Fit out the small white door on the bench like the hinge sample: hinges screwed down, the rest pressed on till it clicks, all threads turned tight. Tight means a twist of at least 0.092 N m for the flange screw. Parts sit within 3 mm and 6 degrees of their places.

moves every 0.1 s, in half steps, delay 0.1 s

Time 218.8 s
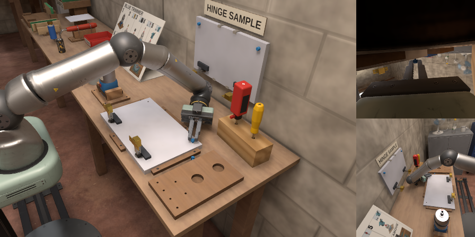C536 R513646425482527406598499481011e461576443

R500500500
hold
hold
R500504500
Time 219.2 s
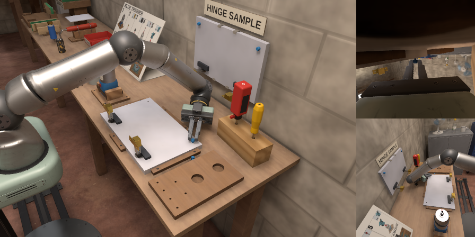C536 R513646425482529406598500481011e461575443

R500508500
R500512500
R500516500
R500518500
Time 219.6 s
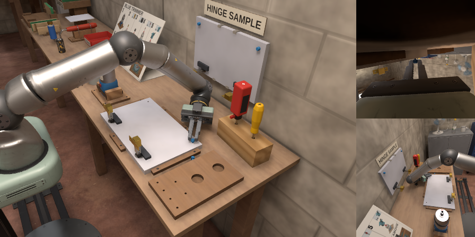C536 R513646425482528406598500481011e461575443

hold
hold
hold
R499514498
R501506497
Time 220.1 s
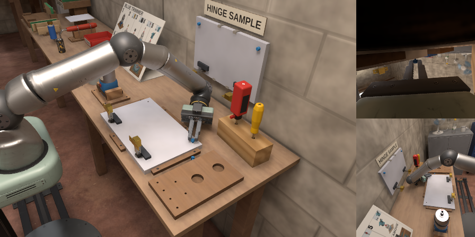C536 R513646425482527406598499481011e461576444

R501500497
hold
hold
R500504500
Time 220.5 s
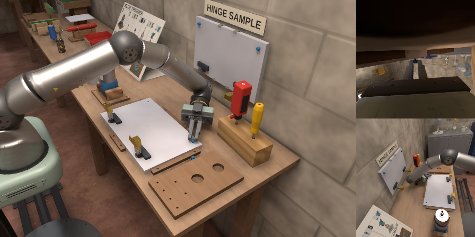C536 R513646424482530406598500481011e461575443

R500508500
R500512500
R500516500
R500518500
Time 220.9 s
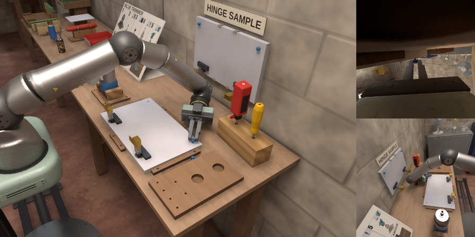C536 R513646424482529406598499481011e461575443

hold
hold
R500516500
R500514500
R500506500
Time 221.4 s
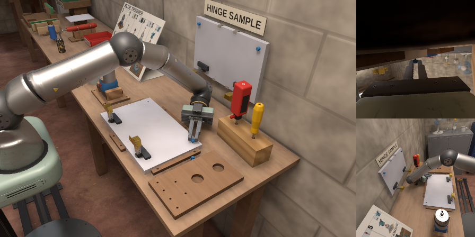C536 R513646424482527406598499481011e461576444

R500496500
R501488502
R499484504
hold
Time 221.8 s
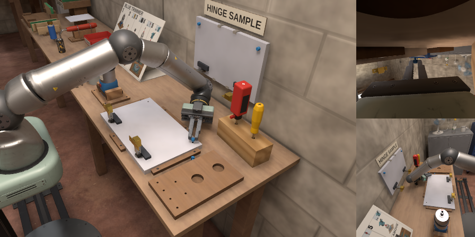C536 R513644425482530406598500481011e460574443

R499500503
R501504502
R501504502
hold
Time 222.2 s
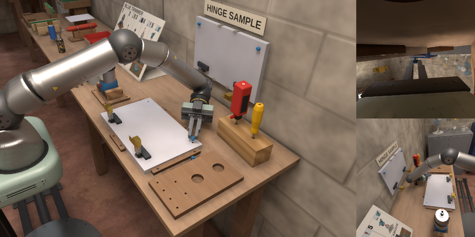C536 R513644425482530406598500481011e460573443

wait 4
R499502498
R499504498
R501506497
R501508497
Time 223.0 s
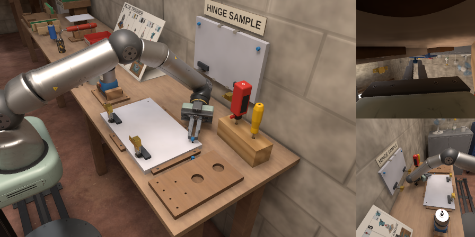C536 R513645425482529406598500481011e460574443

R499510498
R499512498
R500512500
R499514498
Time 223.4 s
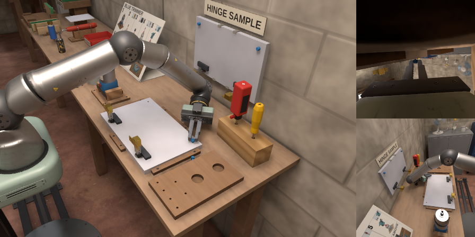C536 R513647425482529406598500481011e461575443

R499508498
R499508498
hold
hold
R499510498
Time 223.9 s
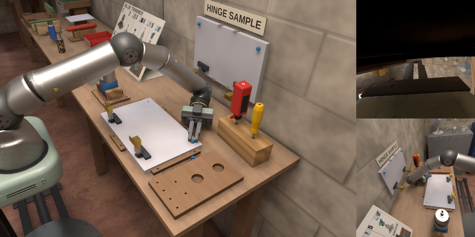C536 R513647425482529406598500481011e461576444

R499512498
R499516498
R499522498
hold
R499522496
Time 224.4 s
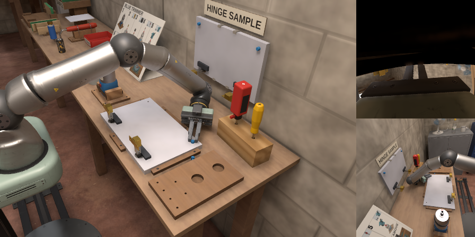C536 R513648425482528406598499481011e461577444

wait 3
R499520496
R499516496
R499510496
R499504496
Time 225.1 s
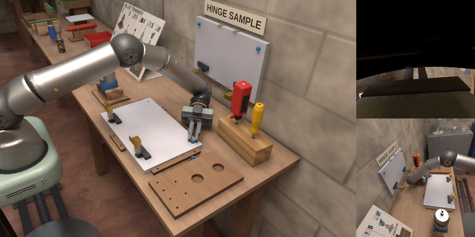C536 R513648425482528406598499481011e461577444

R499500496
R499498496
hold
hold
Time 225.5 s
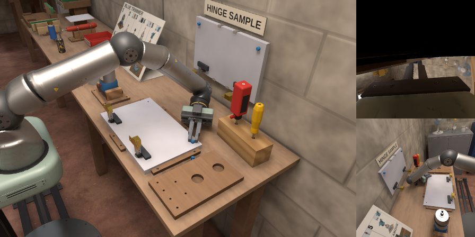C536 R513648425482530406598500481011e461576444

R499498496498500501510
R499498496498500501508
R499498498
hold
